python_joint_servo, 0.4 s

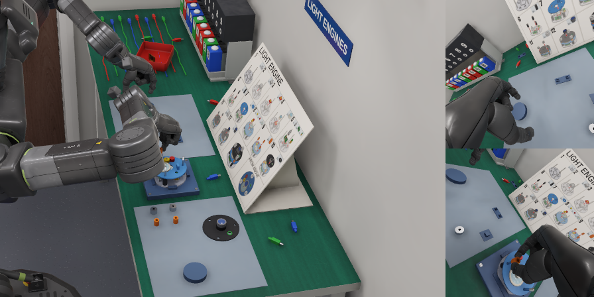R joints 123 26 -108 118 69 -58 73, 462 8 88, 0 0 -100, 87 49 0, 2, tips 15 34 124, 16 57 125, 7 45 63, -10 43 56, -22 41 51. L joints 131 60 -111 133 68 -85 93, 443 246 112, 0 0 -100, -94 -34 0, 40, tips 15 -9 124, 15 -84 125, 7 -44 75, -9 -40 66, -21 -39 59. Torso joints 177. Base. Camera 163 -1469 1246, 24 76 -60, 97 -25 8
right.servo_j([2.145, 0.450, -1.878, 2.056, 1.199, -1.018, 1.267])
right.gripper.move(0.002)
right.move_thumb(0.015, 0.034, 0.124)
right.move_index(0.016, 0.057, 0.125)
right.move_middle(0.007, 0.045, 0.063)
right.move_ring(-0.010, 0.043, 0.056)
right.move_little(-0.022, 0.041, 0.051)
left.servo_j([2.290, 1.054, -1.945, 2.329, 1.189, -1.488, 1.624])
left.gripper.move(0.040)
left.move_thumb(0.015, -0.009, 0.124)
left.move_index(0.015, -0.084, 0.125)
left.move_middle(0.007, -0.044, 0.075)
left.move_ring(-0.009, -0.040, 0.066)
left.move_little(-0.021, -0.039, 0.059)
torso.move(0.177)
base.move(0.000, 0.000, 0.000)

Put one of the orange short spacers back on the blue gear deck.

right.servo_j([2.113, 0.435, -1.914, 2.064, 1.125, -1.005, 1.314])
right.gripper.move(0.000)
right.move_thumb(0.016, 0.042, 0.122)
right.move_index(0.017, 0.048, 0.122)
right.move_little(-0.021, 0.041, 0.051)
left.servo_j([2.288, 1.053, -1.946, 2.328, 1.188, -1.487, 1.625])
left.gripper.move(0.039)
left.move_index(0.015, -0.085, 0.125)
left.move_ring(-0.010, -0.040, 0.066)
